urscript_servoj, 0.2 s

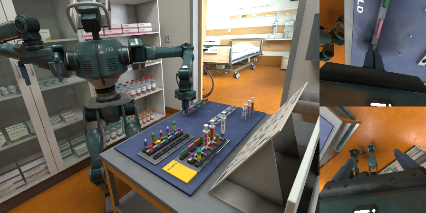R joints 130 52 -103 116 -60 97 -117, 361 -208 312, 0 0 -100, 0 -100 0, 110. L joints 96 99 -115 124 -102 74 -30, 285 425 41, 0 0 -100, 83 55 0, 4. Torso joints 390. Base. Camera 1207 87 465, -91 19 -37, 23 97 -7
servoj([2.2715, 0.9160, -1.7953, 2.0229, -1.0467, 1.6944, -2.0500]) # right
rq_move(0) # right
servoj([1.6726, 1.7310, -2.0133, 2.1681, -1.7832, 1.2978, -0.5168]) # left
rq_move(247) # left
set_torso([0.390])
set_base([0.000, 0.000, 0.0000])

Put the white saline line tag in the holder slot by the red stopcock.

servoj([1.6848, 1.7421, -1.9822, 2.1803, -1.7629, 1.3365, -0.5131]) # left
rq_move(255) # left
set_base([0.000, 0.000, 0.0003])
